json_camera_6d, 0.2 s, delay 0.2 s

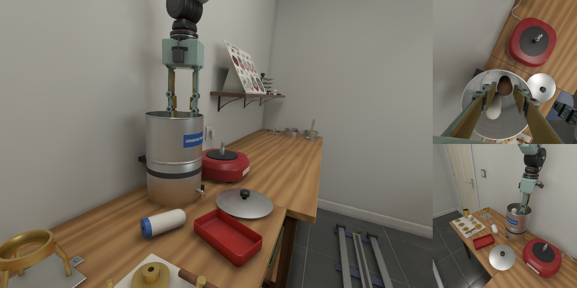R -118 -99 714, -6 97 25, 98 10 -15, 53. Camera 372, 6 -97 -25
{"arm": {"position": [-0.118, -0.099, 0.714], "rotation": [0.171, -0.237, 0.956, 0.983, 0.099, -0.152], "gripper": 0.053}}

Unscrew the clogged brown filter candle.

{"arm": {"position": [-0.118, -0.099, 0.713], "rotation": [0.741, -0.127, 0.659, 0.669, 0.226, -0.709], "gripper": 0.053}}
